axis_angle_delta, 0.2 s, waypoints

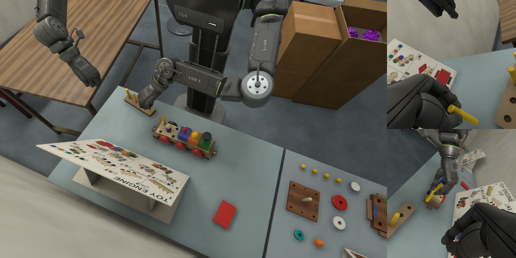R 452 -269 207, 0 0 -100, 26 97 0, 0, tips 8 38 101, 18 39 105, 6 37 57, -8 34 51, -18 33 46. L 419 -88 132, 2 -1 -100, -79 62 -2, 2, tips 13 -31 104, 21 -48 105, 5 -43 104, -9 -35 47, -18 -34 43. Base. Camera 780 215 801, -44 -12 -89, -38 92 6

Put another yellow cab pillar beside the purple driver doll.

right position: 0.0 0.0 0.0; thumb: 0.1 0.0 0.0; index: 0.1 0.0 0.0; middle: 0.0 0.0 0.0; ring: 0.0 0.0 0.1; little: 0.0 0.0 0.0
left position: 2.8 4.1 0.5; rotation: -0.05 -0.08 1.00 4.5; gripper: 0.0; thumb: 0.1 -1.0 -0.4; index: -0.2 0.7 -0.3; middle: 0.0 0.1 -0.1; ring: 0.0 0.0 0.0; little: 0.0 0.0 0.0
base: 0.0 0.0 0.0
